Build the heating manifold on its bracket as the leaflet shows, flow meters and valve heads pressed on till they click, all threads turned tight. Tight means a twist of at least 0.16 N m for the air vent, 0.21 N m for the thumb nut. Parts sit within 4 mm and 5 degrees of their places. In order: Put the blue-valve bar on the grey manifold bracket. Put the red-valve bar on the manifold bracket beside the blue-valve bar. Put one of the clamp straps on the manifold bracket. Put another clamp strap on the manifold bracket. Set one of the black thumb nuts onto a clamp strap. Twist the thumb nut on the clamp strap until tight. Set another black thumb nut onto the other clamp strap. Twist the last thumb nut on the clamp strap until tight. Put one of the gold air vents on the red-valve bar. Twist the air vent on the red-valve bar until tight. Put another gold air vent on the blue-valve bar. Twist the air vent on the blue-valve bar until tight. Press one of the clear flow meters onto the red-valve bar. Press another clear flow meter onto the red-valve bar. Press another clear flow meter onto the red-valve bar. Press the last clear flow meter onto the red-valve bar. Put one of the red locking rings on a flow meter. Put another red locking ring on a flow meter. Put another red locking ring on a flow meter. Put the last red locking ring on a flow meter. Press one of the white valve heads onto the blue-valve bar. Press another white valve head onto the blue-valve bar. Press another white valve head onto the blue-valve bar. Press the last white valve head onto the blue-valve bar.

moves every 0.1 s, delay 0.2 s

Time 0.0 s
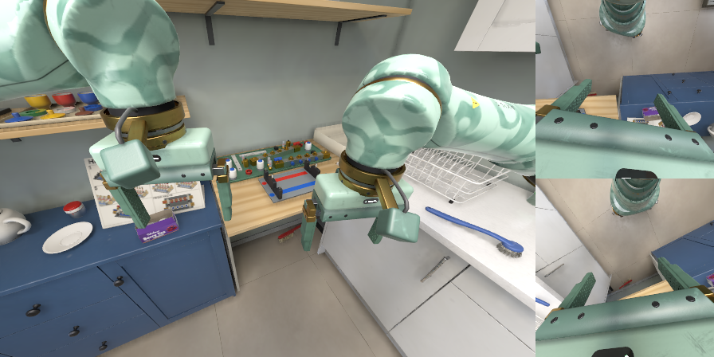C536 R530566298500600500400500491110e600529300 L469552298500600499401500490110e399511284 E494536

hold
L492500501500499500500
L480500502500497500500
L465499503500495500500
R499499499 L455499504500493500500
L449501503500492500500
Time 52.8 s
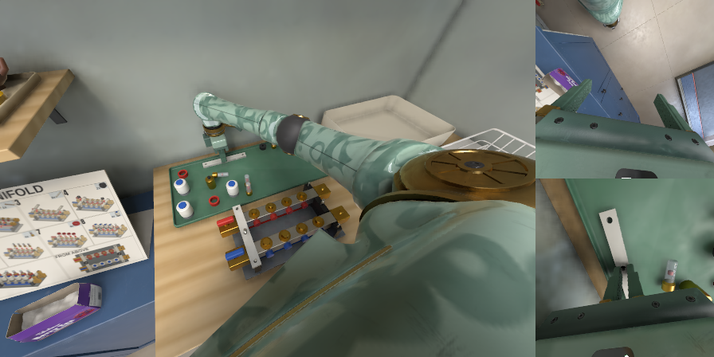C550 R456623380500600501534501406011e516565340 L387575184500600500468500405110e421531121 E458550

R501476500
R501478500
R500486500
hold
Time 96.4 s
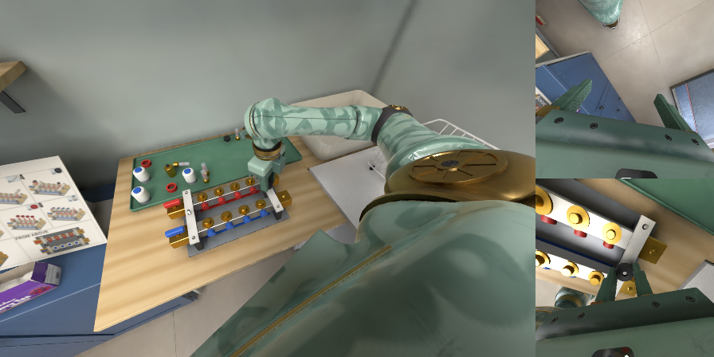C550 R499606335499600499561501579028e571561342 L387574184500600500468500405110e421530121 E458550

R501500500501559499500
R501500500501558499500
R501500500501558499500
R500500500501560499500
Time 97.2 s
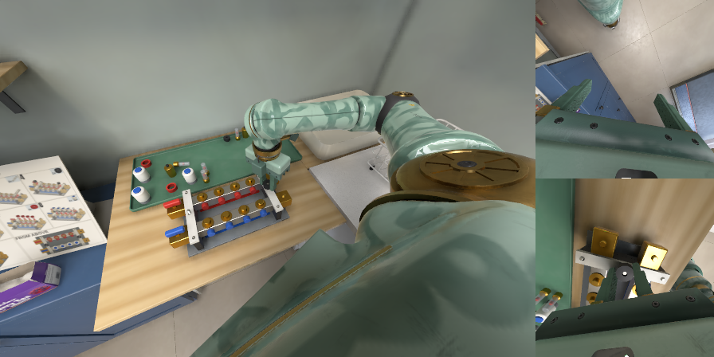C550 R499606336500600500571500429028e571554344 L387574184500600500468500405110e420530121 E458550

R500500500502558500500
R500500500502559500500
R500500500502558500500
R500500500502559499500
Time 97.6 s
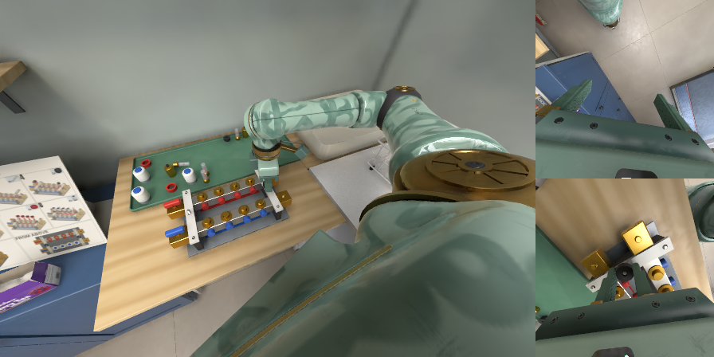C550 R499606335500600500494500400028e571552344 L387574184500600500468500405110e420530121 E458550

R501500500502559499500
R501500500502559499500
R501500500502559499500
R501500501501559499500
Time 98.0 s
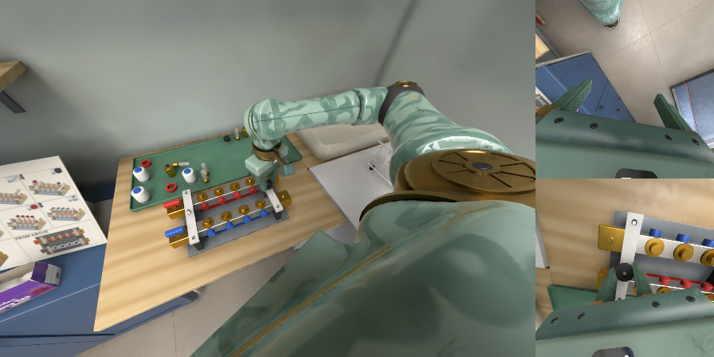C550 R499607335500600499422499438028e571549345 L387574184500600500468500405110e421530121 E458550

R501500501501556499500
R501500501501537499500
R501500501501516499500
hold
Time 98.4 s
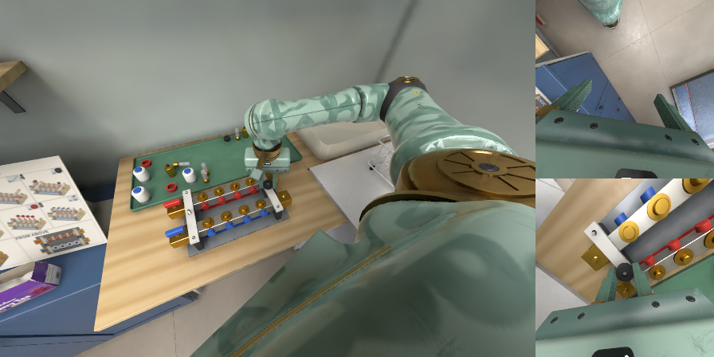C550 R499607335499600499401500514028e571547345 L387574184500600500468500405110e421530121 E458550

hold
R501500501500501499510
R501500501500501499509
R501500500
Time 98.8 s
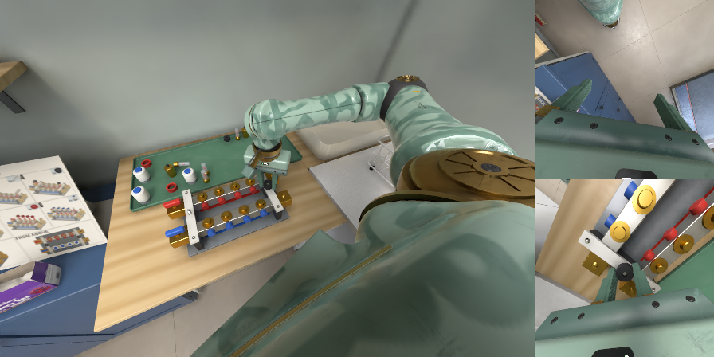C550 R498607335499600500404500527028e571547345 L387574184500600500468500405110e421530121 E458550

hold
hold
hold
hold
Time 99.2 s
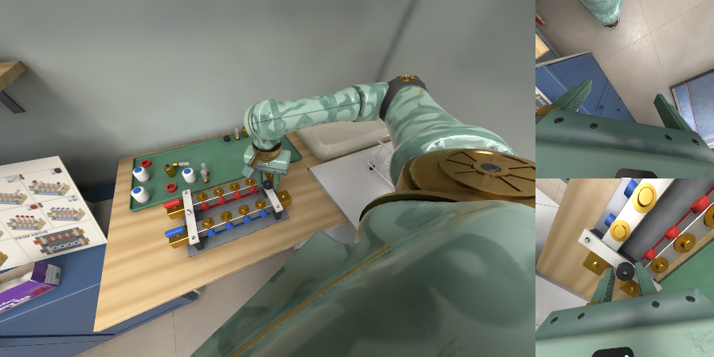C550 R499607335500600499404500527037e570547345 L387574184500600500468500405110e421530121 E458550

R500487501
R498476504500498500500
R492479519500490500500
R485492536500480500500
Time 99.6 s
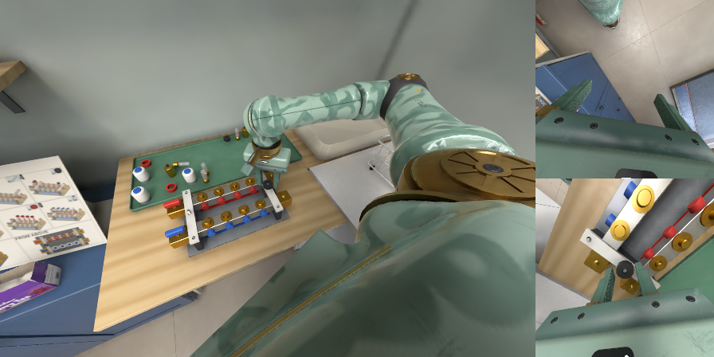C550 R499603336500600500404500527037e570546345 L387574184500600500468500405110e421530121 E458550

R480501546500475500500e482510504
R479505549500473500500
R479507549500472500500
R478507550500472500500
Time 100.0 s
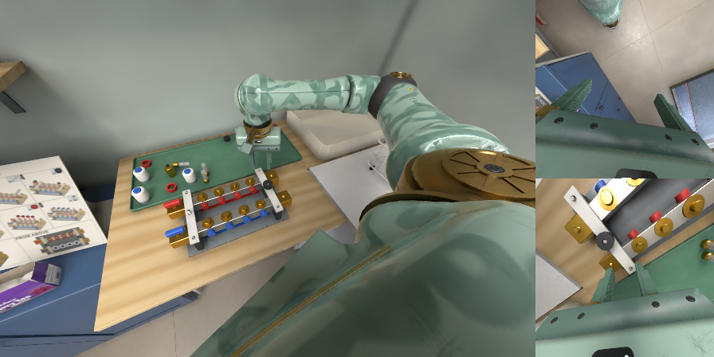C550 R492600351500600500400500500037e566546347 L387575184500600500468500405110e421531121 E458550

R478508549500473500500
R479507548500473500500
R482506542500477501500
R487505533501482501500
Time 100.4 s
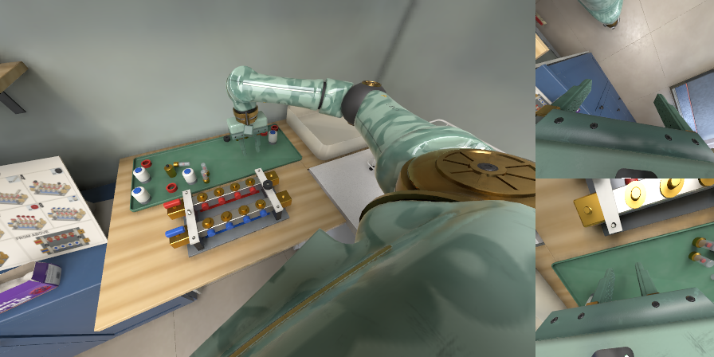C550 R484603371501600499408500461037e554551348 L387575184500600500468500405110e421531121 E458550

R493503519501489500500
hold
hold
hold
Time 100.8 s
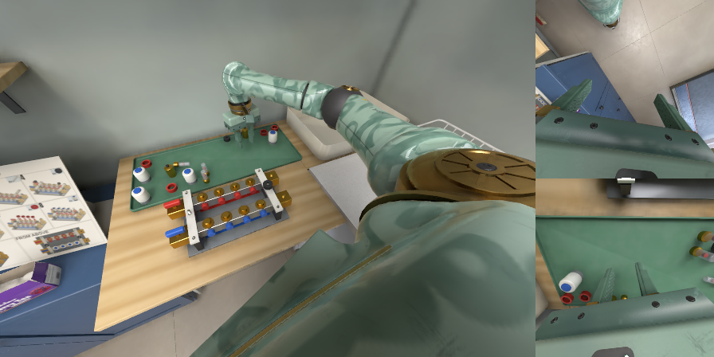C550 R479605383500600499419500442037e543553349 L387575184500600500468500405110e421531121 E458550

B501500500
B505499500
B511499500
R499501501 B517498501
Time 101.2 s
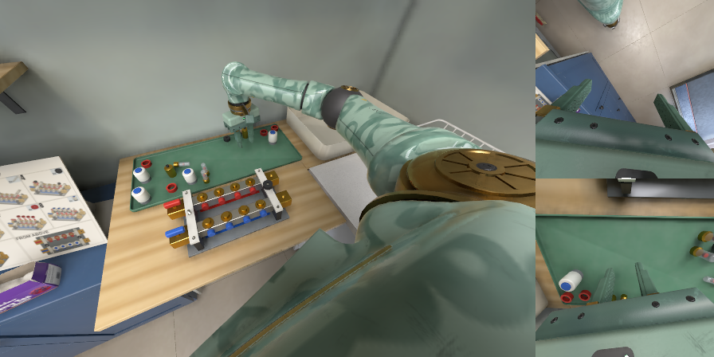C550 R479605383500600500419500442037e542553349 L387575184500600500468500405110e421531121 E458550

B522498501
B526497501
B528497501
B529497501
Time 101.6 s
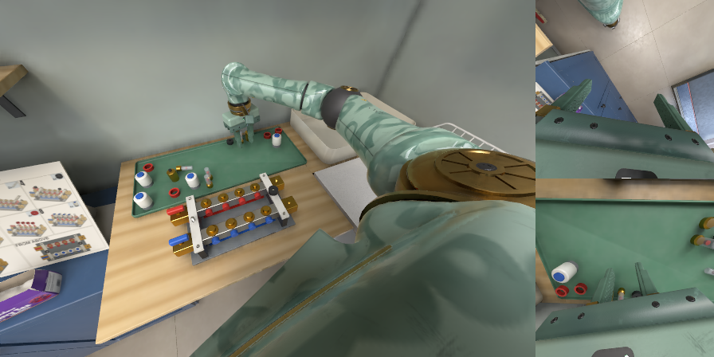C550 R479605383500600500419500442037e543553348 L387575184500600500468500405110e421531120 E458550

B530497501
B529497501
B527497501
B523498501
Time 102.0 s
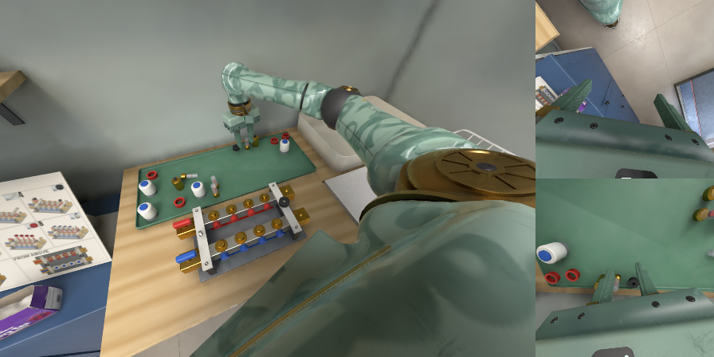C550 R479605383500600500419500442037e543553347 L387575184500600500468500405110e421531120 E458550

B519498501
B513499500
B507499500
hold
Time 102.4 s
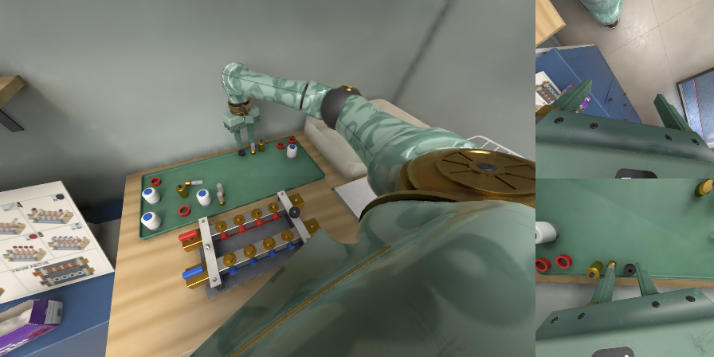C550 R479605383500600500419500442037e543553348 L387575184500600500468500405110e421531120 E458550

hold
hold
hold
hold
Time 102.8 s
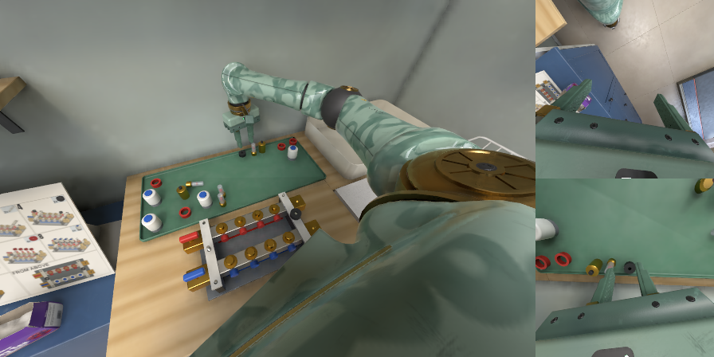C550 R479605383500600500419500442037e542553349 L387575184500600500468500405110e420531122 E458550

R494503507
R489507513
R487516513
R489524510
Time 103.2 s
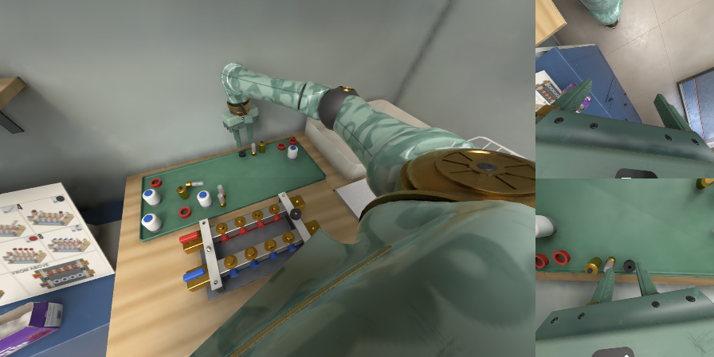C550 R477606385500600500419500442037e541554349 L387575184500600500468500405110e420531121 E458550

R494528506
R498527502
R500524500
R500520499
